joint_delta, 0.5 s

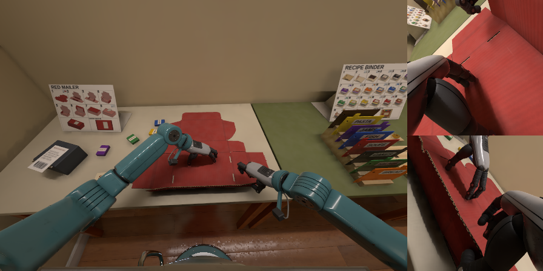R joints 4 49 -29 132 28 -50 16, 378 -165 46, 17 12 -98, 79 58 21, 29, tips 16 17 107, 16 78 107, 6 44 74. L joints 43 13 -45 82 57 -69 -40, 477 7 16, 2 -2 -100, -18 98 -2, 96, tips 15 9 123, 21 -104 125, 4 -104 125. Torso joints 331. Base. Head 0 48. Camera 137 0 565, 67 0 -74, 0 -100 0

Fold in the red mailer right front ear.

R727509373357801505231499t499500499i500500500m500500500 L500497489480491492501487t503497501i500500500m502516503 B500500500 E499500
